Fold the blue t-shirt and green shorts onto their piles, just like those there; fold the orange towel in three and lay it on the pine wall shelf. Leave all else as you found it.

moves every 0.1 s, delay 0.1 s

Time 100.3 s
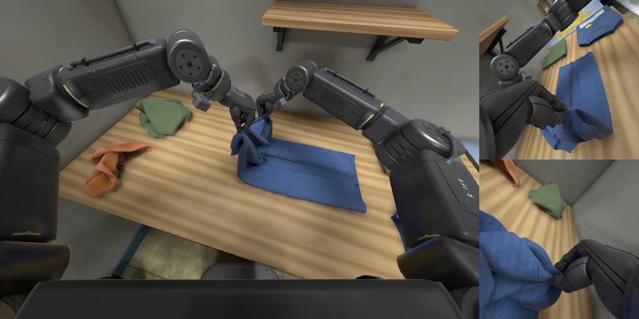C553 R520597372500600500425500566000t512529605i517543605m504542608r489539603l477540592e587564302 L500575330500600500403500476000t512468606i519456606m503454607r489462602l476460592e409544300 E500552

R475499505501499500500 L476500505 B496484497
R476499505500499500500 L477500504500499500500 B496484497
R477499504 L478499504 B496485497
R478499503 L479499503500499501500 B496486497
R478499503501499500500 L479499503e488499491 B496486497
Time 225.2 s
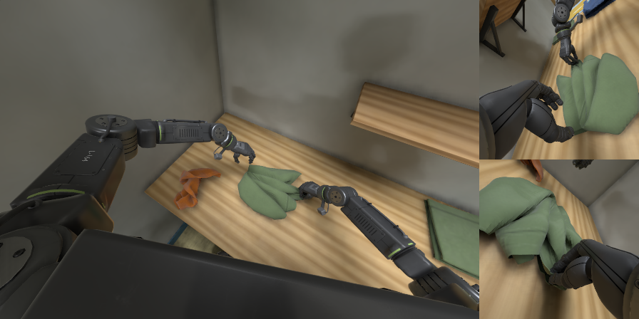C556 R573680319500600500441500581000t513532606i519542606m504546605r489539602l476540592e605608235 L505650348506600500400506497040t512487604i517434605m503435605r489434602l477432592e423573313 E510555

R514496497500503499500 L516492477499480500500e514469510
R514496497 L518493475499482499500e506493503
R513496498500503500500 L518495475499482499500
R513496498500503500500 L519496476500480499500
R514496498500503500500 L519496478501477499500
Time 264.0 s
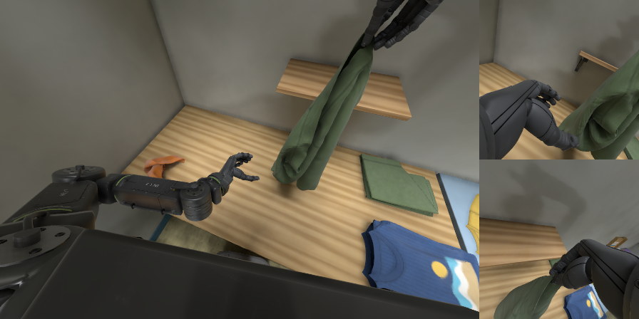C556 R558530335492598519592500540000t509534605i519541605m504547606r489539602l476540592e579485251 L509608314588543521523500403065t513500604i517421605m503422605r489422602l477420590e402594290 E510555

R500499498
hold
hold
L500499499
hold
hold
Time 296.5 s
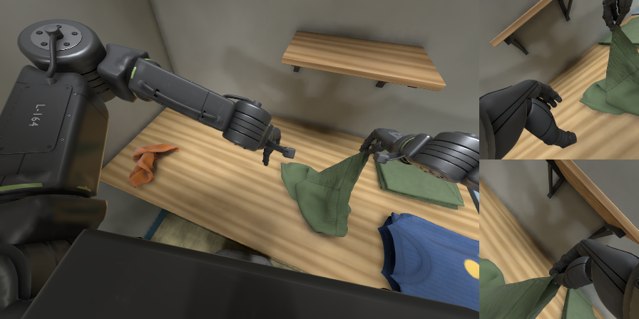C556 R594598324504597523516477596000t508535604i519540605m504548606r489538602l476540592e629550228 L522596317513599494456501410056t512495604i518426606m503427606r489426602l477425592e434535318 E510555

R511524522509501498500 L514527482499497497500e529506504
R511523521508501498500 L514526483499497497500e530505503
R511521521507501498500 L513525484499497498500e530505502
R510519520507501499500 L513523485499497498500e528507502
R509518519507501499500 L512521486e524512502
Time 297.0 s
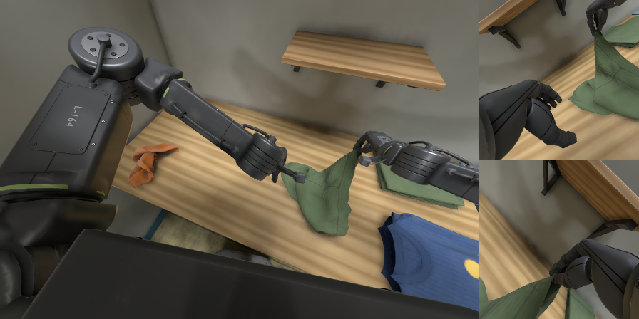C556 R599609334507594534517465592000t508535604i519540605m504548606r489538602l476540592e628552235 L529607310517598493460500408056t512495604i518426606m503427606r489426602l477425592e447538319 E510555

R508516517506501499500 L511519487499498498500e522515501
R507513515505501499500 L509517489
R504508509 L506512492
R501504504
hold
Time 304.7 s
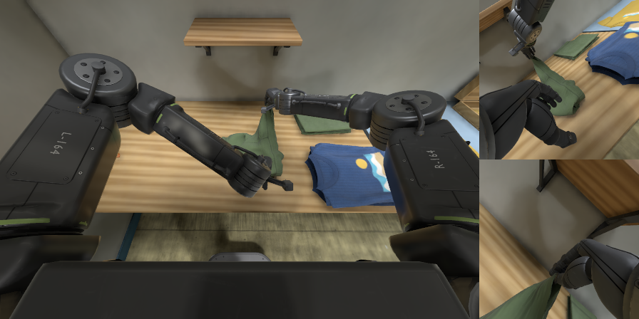C556 R530615403493591542484458589000t508535604i519540605m504548606r489538602l476540592e578556307 L521617310520598497480501402056t512495604i518426606m503427606r489426602l477425592e441544311 E500555

L509525505504494499500
L510528505505494499500e521525501
L511530505505493499500e522524500
L511531506505493500500
L512531506505493499500
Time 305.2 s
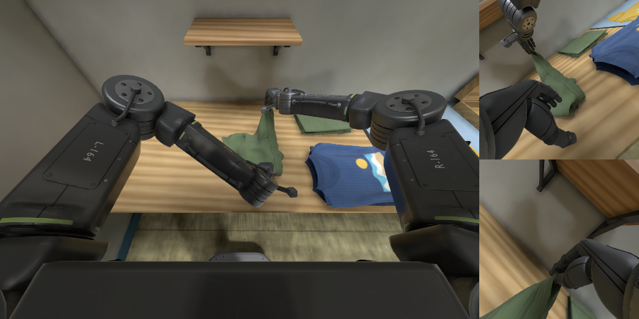C556 R530615403493591542484458589000t508535604i519540605m504548606r489538602l476540592e578556307 L526628312521598504488506401056t512495604i518426606m503427606r489426602l477425592e449552311 E500555

L512530506505493499500e517533496
L511528505505493499500e513538494
L509525505504494500500e512531494
L507522504503495500500e513523494
L504514502e510512496
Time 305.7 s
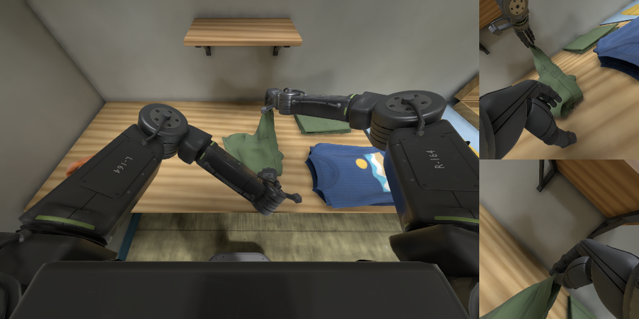C556 R530615403493591542484458589000t508535604i519540605m504548606r489538602l476540592e578556307 L530640316521597512498512401056t512495604i518426606m503427606r489426602l477425592e457566309 E500555

L502507500e505505498
hold
hold
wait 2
L499499499501500500500
L500499500t501495500i500503500m500505500r500504500l500504500
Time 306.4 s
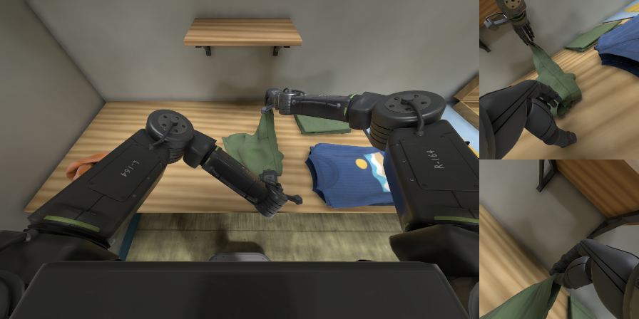C556 R530616403493591542484458589000t508535604i519540605m504548606r489538602l476540592e578557307 L531643316520597513500514401056t512495604i518426606m503427606r489426602l477425592e459569309 E500555

L502498503502500500500t501494500i500504500
L505498506503500501500i500504500r500504500l500504500
L507497509504500501500i500501500m500501500
L508497510505500501500t500491499i500504499m500503499
L508497510505500501500t499500500i500502500m501500500
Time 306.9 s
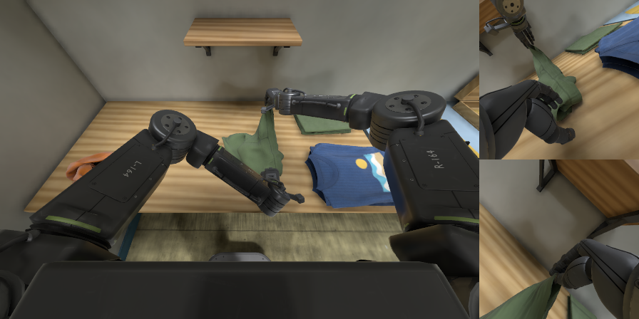C556 R530616403493591542484458589000t508535604i519540605m504548606r489538602l476540592e578557307 L533643319519597517500517401046t513489604i518430606m503432606r489431602l477430592e461569308 E500555

L508497510505500502500t500501500i500501500e513496498
L509498510505501502500m500499500
L509498511506501502500t500502500
L508498511506500502500
L508498511507500502500e512498497
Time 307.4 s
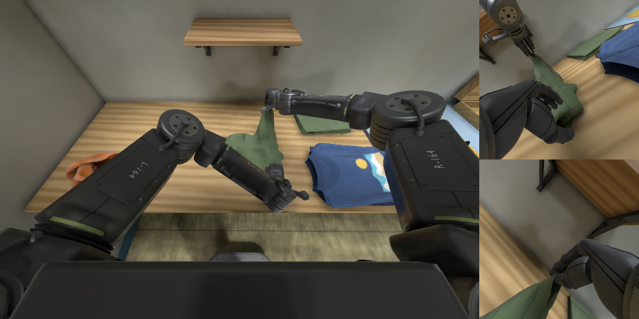C556 R530616403493591542484458589000t508535604i519540605m504548606r489538602l476540592e578557307 L537642324517596524498524403044t513489604i518432605m503432605r489431602l477430592e465568307 E500555

L507498511507500502500e513496497
L507499510507501502500e515497496
L506499510507500502500e514497496
L505499510507500502500e513496496
L504499509507500503500e515496495
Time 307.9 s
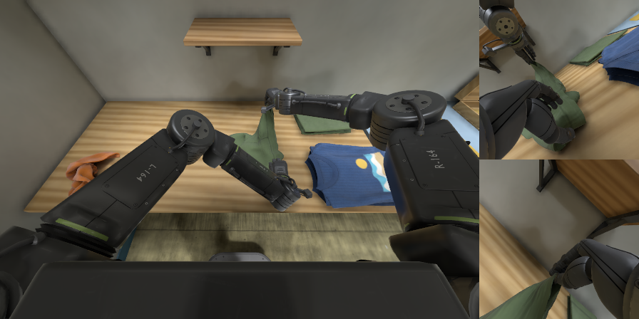C556 R530615403493591542484458589000t508535604i519540605m504548606r489538602l476540592e578556307 L540641329514593533497534406044t513489604i518432605m503432605r489431602l477430592e471567306 E500555

L503499508507501503500e512495496
L502499507506501502500e512497496
L501502507505500502500e506502497
L500507507503500501500e502512497
L499513506e496521497
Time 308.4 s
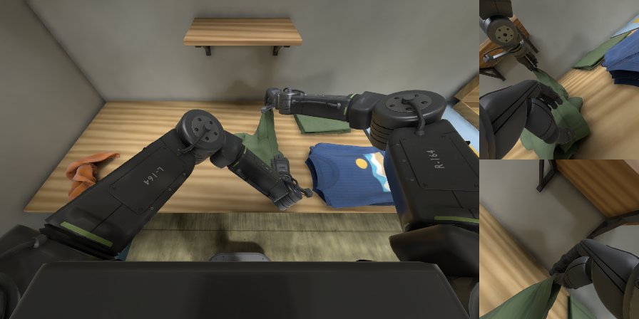C556 R530615403493591542484458589000t508535604i519540605m504548606r489538602l476540592e578556307 L541642333511591541495541409044t513489604i518432605m503432605r489431602l477430592e476566304 E500555

L498517504e491527497
L498519502e493530495
L499519500e495527494
L499517500e496522494
L499515499e497520494
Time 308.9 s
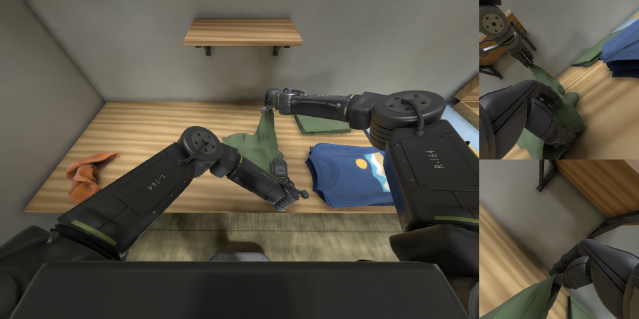C556 R530616403493591542484458589000t508535604i519540605m504548606r489538602l476540592e578556307 L542649335510590541495542409045t513489604i518432605m503432605r489431602l477430592e474576303 E500555

L499514499e497518494
L499514499e497518494
L499513499e498517494
L499512499e498516494
L499509499e498514494
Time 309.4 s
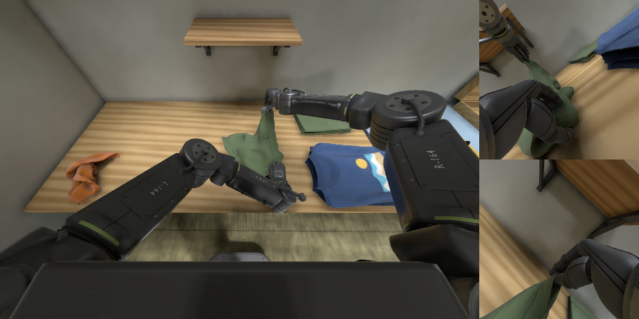C556 R530615403493591542484458589000t508535604i519540605m504548606r489538602l476540592e578556307 L542655335511590541495542409045t513489604i518432605m503432605r489431602l477430592e473583300 E500555

L499505499e498509496
Le499504498
hold
hold
L499500500t500495500i500504500m500504500r500505500l500503500
L499501501i500505500m500505500l500504500e498506498
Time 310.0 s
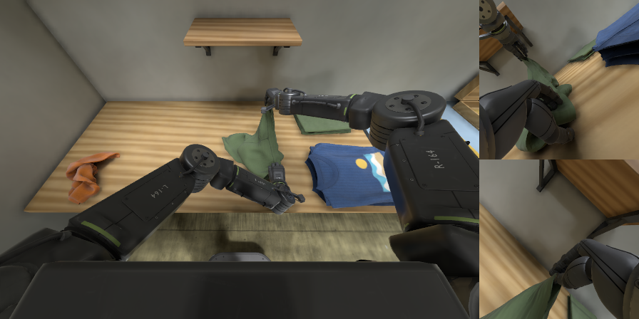C556 R530616403493591542484458589000t508535604i519540605m504548606r489538602l476540592e578556307 L541658335511590541495542409044t513489604i518432605m503432605r489431603l477430592e472586299 E500555

L499502502i500505500m500505500r500505500l500504500e496508497
L499502502t500496500i500505500m500505500r500506500l500504500e495510497
L499501502t500496500i500505500m500505500r500506500l500504500e496509497
L499501502i500505500m500505500r500506500l500504500e496508497
L499501502t500497500i500505500m500505500r500506500l500504500e497507497
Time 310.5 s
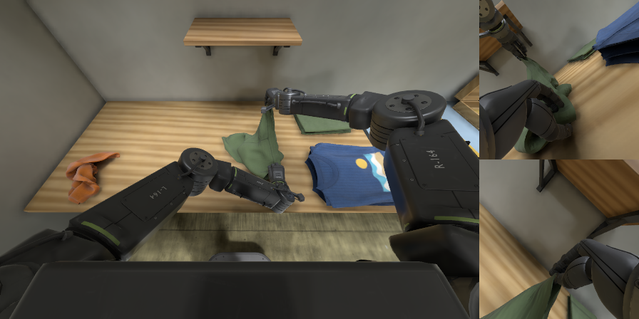C556 R530615403493591542484458589000t508535604i519540605m504548606r489538602l476540592e578556307 L542658336511590541495542409030t513482604i518440605m503440605r489440603l477437592e471589298 E500555

L499501502t500497500i500506500m500505500r500506500l500504500e497508496
L499501503t500497500i500506500m500505500r500506500l500504500e497508496
L499502503t500497500i500506500m500505500r500506500l500505500e497509496
Lt499497500i500506500m500505500r500506499l500505500e497508496
L499502502t499497501i500506500m500505500r500507499l500506500
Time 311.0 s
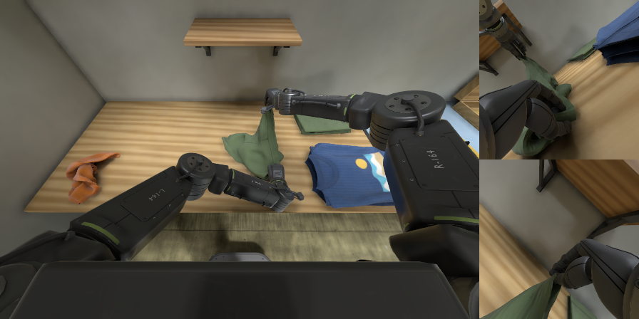C556 R530615403493591542484458589000t508535604i519540605m504548606r489538602l476540592e578556307 L542659337511590541495542409017t513478604i518449606m503447605r489449603l477443592e469592297 E500555

L499502503t499497501i500506500m500505500r500506499l500506500e498508495
L499502503t500496501i500507500m500505500r500505500l500506500e498509495
L499503503t500495500i500507499m500505500r500505500l500506500e498509495
L499503503t499494500i500507499m500506500r500505500l500506500e498508495
Lt499494500m500506500r500506500l500506500e498508495
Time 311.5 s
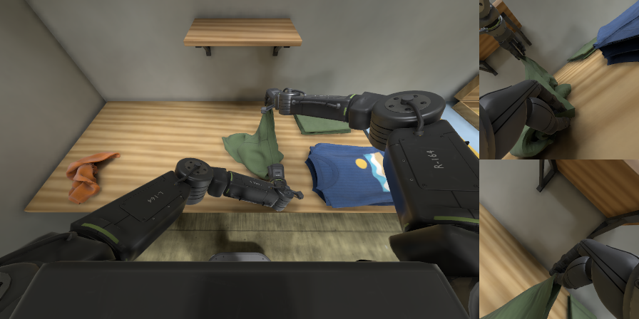C556 R530616403493591542484458589000t508535604i519540605m504548606r489538602l476540592e578557307 L542659339511590541495542409003t513471605i518457606m503454606r489456603l476452592e468595295 E500555

Lt499499499i499505498m500506499l501506500
Lt500493498i499505498m500503498l501505499
Lt501482494i498511496m501506497r501503499
Lt502472488i498515493m501508495
Lt503469486i498517492
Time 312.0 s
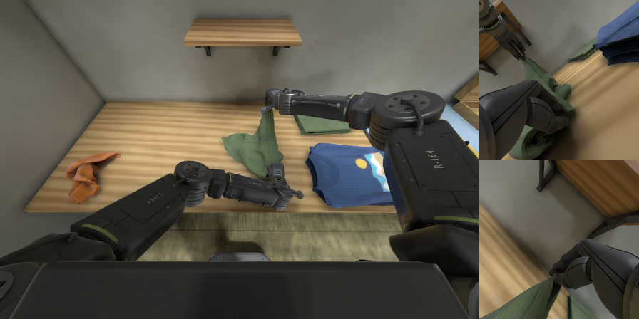C556 R530616403493591542484458589000t508535604i519540605m504548606r489538602l476540592e578557307 L542659339511590541495542409000t513470605i517458605m503457606r489460603l477460591e467597294 E500555

Lm501509495
Lm501508496
hold
L499502500
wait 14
L498496499499500499500e494505499
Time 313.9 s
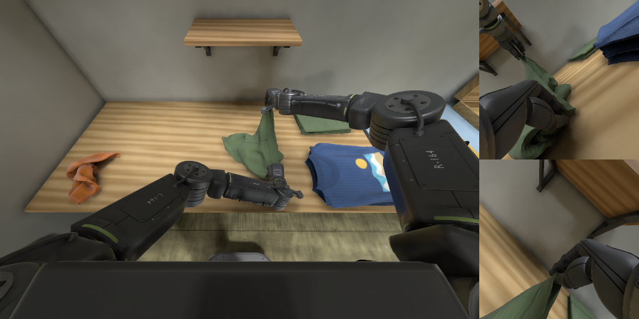C556 R530615403493591542484458589000t508535604i519540605m504548606r489538602l476540592e578557307 L542660339510590542495542409000t513469605i518458605m502458606r489460603l477460591e467597294 E500555

L497489499498501499500e488506500
L497482499498501498500e483506501
L496476499497502498500e481505502
L496473499497502497500e480504501
L496471499496502497500e481504501
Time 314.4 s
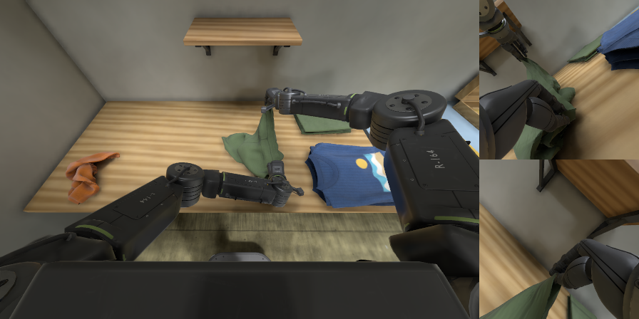C556 R530615403493591542484458589000t508535604i519540605m504548606r489538602l476540592e578556307 L541655339512591539495540408000t513469605i518458605m502458606r490462602l477460591e463598294 E500555

L495470500496502497500e482504500
L495470500496502497500e483504500
L495471500496502497500e486501502
L496473499497502498500e488496504
L496476499497502498500
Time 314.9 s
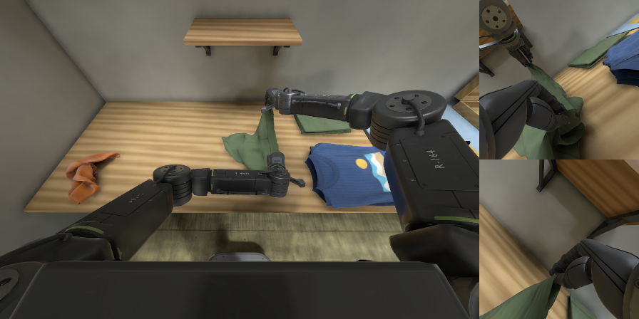C556 R530615403493591542484458589000t508535604i519540605m504548606r489538602l476540592e578556307 L540643339517593533493534406000t513469605i518458605m502459605r490462602l477460591e455600295 E500555

L497479499498502498500
L498486499
hold
hold
hold
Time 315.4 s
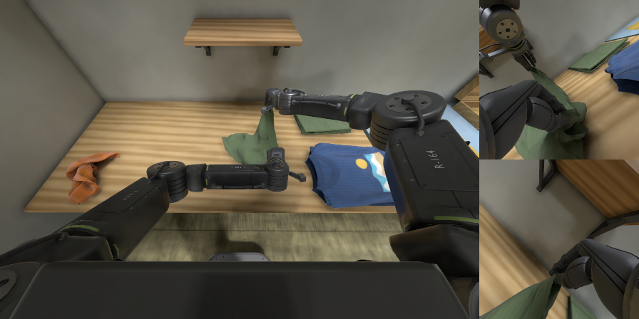C556 R530615403493591542484458589000t508535604i519540605m504548606r489538602l476540592e578556307 L539635339520593529492532405000t513469605i518458605m502459605r490462602l477460591e452598296 E500555

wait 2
R501496497 L495495497499500500500
R504493495499499500500 L491490496498501500500
R506490493 L487485495498502499500
R507489491499499500500 L486483494498502499500
R508488490499499499500 L484482493497502499500
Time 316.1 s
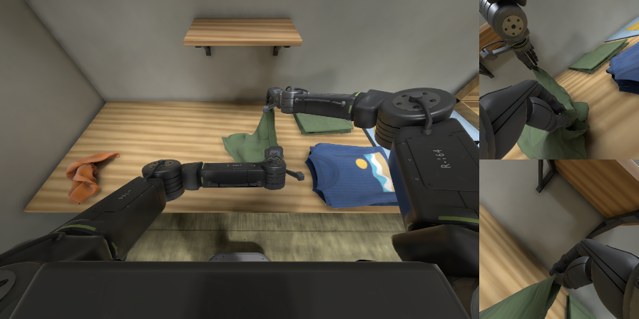C556 R532614401492591541483458589000t508535604i519540605m504548606r489538602l476540592e580555306 L536632338521594528491530405000t513469605i518458605m502459605r490462602l477460591e449598297 E500555

R509487490498498499500 L484480493497502499500e480491506
R509486489 L482478493497503499500e478487508
R509484488498498500500 L481477494497503499500e476476513
R509483486498498500500 L479476493497503499500e475471514
R509482485498498499500 L478475492497503499500e474470513
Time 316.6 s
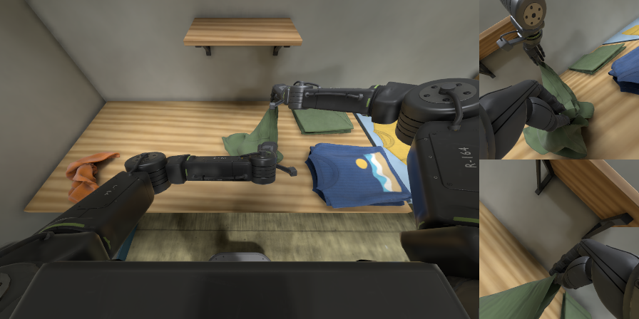C556 R536608397492592539481461590000t508535604i519540605m504548606r489538602l476540592e585549303 L529624335523595523488526404000t513469605i518458605m502458605r490462602l477460591e441593299 E500555

R509480484498498499500 L477473492496503498500e473474509
R508480483498498499500 L476472492496504498500e471471508
R508478482498498500500 L475470492496504498500e470463508
R507478480498498500500 L474470492496504499500e469455508
R506476479498498499500 L472469492496504499500e468448506
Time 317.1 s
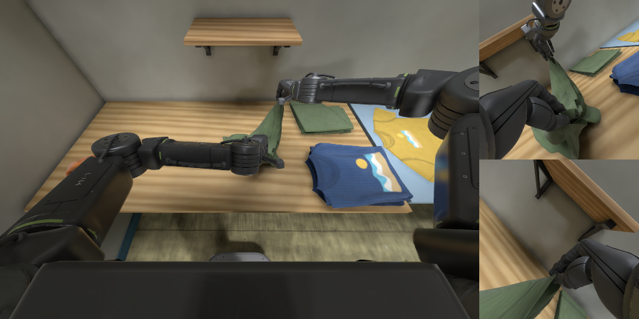C556 R540600391492593536478463590000t508535604i519540605m504548606r489538602l476540592e592541299 L520613332527595517483522404000t513469605i518458605m502458605r490462602l477460591e429581304 E500555

R504476478497497499500e514484487 L471467492496504499500e467445503
R502474477496497500500e514487486 L470466493496503498500e465450496
R502473476495497500500e515489485 L468465493495502497500e464460489
R501471474495497500500 L467465493495501496500e461472484
R500470472495496501500 L465464493496501496500e461477480
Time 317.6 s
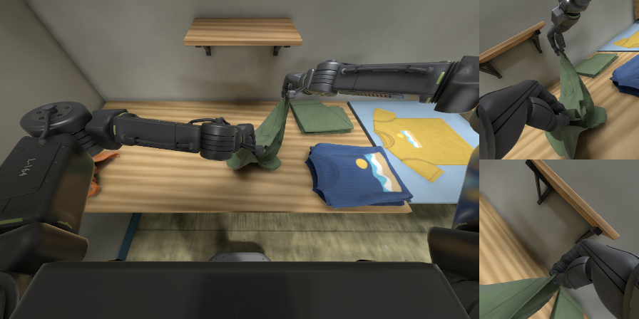C556 R542590382491595531475467591000t508535604i519540605m504548606r489538602l476540592e598535293 L508599329530595510480517404000t513469605i518458605m502458605r490462602l477460591e415560304 E500555

R500469470494496501500 L464464493496500496500e459480477
R500468469494497501500e514489481 L463464493496500496500e460481473
R499467467494497501500e514492481 L463463494496501496500e461481470
R499467466494497501500 L463462494497501496500
R499467466494496501500 L465462495497501496500
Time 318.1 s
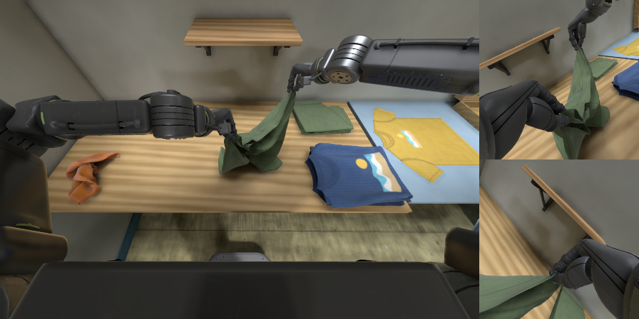C556 R542577370488596523471474592000t508535604i519540605m504548606r489538602l476540592e605528285 L493584327536593505480513403000t513469605i518458605m502458605r490462602l477460591e398551294 E500555

R499466466494496500500 L466463494496501495500
R499467466494496500500 L468464495496501495500
R498468467494497501500 L470464495496500496500
R497469468494498501500 L472464496497500497500
R497470469494499501500e504488486 L474465496497499498500
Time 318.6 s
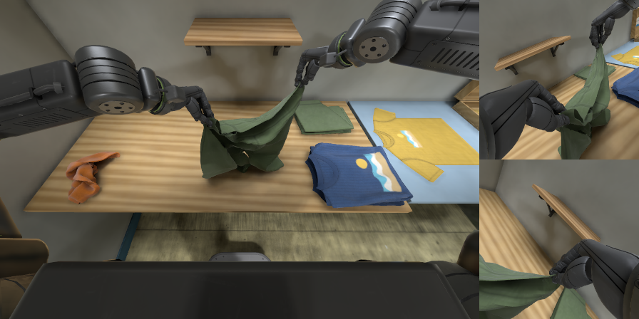C556 R542565357486598516467480592000t508535604i519540605m504548606r489538602l476540592e610524276 L481570325542591500480510403000t513469605i518458605m502458605r490462602l477460591e386546281 E500555

R496470470494499500500 L476466496497499498500
R495471470494500500500 L477467496497499498500
R493472470494500500500 L479468496497500498500
R492473471495500501500 L480469497
R492474472495499501500 L482470497498500499500
